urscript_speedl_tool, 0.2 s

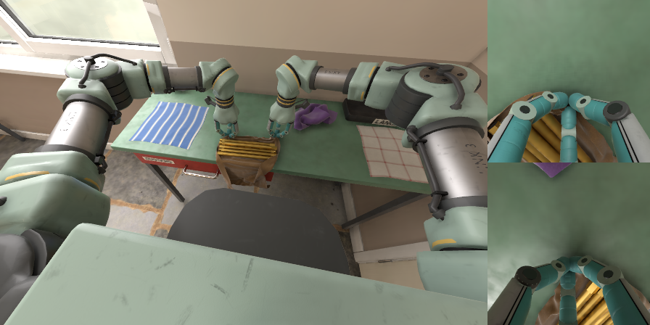R 134 478 460, 0 100 3, -15 3 -99, 0, tips 0 -5 148, 5 3 148, -9 4 148. L -62 487 469, 0 100 4, 17 -3 99, 4, tips 0 9 147, 8 -4 147, -11 -6 147. Base. Head 10 56. Camera 1243, 0 83 56, 100 0 0

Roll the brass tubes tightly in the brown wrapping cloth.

speedl(in_tool([0.000, 0.000, 0.000, 0.00, 0.00, 0.00]), a=5) # right
rq_move(167) # right
set_thumb([0.000, 0.000, 0.000]) # right
set_index([0.000, 0.000, 0.000]) # right
set_middle([0.000, 0.000, 0.000]) # right
speedl(in_tool([0.002, -0.004, 0.000, 0.00, 0.00, 0.00]), a=5) # left
rq_move(255) # left
set_thumb([0.000, -0.015, 0.001]) # left
set_index([-0.016, 0.008, -0.003]) # left
set_middle([0.011, 0.010, 0.001]) # left
set_base([0.000, 0.000, 0.00])
set_head([0.00, 0.00])
